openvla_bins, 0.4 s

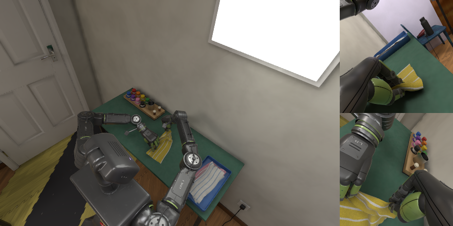R -25 108 1249, -2 71 70, -65 -54 53, 0, tips 15 35 123, 21 46 124, 5 45 125, -13 47 122, -28 49 109. L -108 235 1222, 26 83 49, -71 -17 68, 0, tips 16 -36 126, 26 -49 125, 4 -52 127, -13 -48 122, -28 -49 109. Base. Camera 1076, 5 -69 -72

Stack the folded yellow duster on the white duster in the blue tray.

128 128 128 128 128 128 0 128 128 128 128 128 128 128 128 128 128 128 128 128 128 128 128 127 126 128 128 128 0 128 128 128 128 128 128 128 128 128 128 128 128 128 128 128 128 128 128
